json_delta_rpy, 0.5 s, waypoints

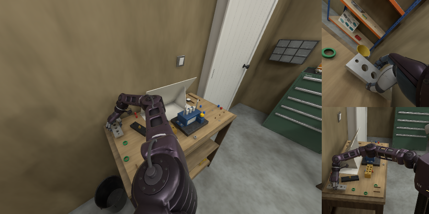R 434 -522 48, 0 0 -100, 72 70 0, 44, tips 13 12 104, 20 69 105, 5 70 105, -8 35 47, -18 35 43. Base. Head -80 35. Camera 67 -91 557, 14 -80 -58, -98 -17 0

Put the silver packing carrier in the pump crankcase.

{"arm": {"position": {"x": -9.4, "y": 143.4, "z": 132.2}, "rotation": {"roll": -0.2, "pitch": -0.2, "yaw": -25.2}, "grip": 0.37, "thumb": {"thumb_x": 1.9, "thumb_y": 24.8, "thumb_z": -5.9}, "index": {"index_x": -1.0, "index_y": -13.4, "index_z": -1.4}, "middle": {"middle_x": 0.2, "middle_y": -12.8, "middle_z": -3.3}, "ring": {"ring_x": -0.1, "ring_y": -0.8, "ring_z": 0.6}, "little": {"little_x": 0.3, "little_y": 0.0, "little_z": -0.1}}, "base": {"forward": -0.1, "left": 0.0, "turn_left": 0.0}}
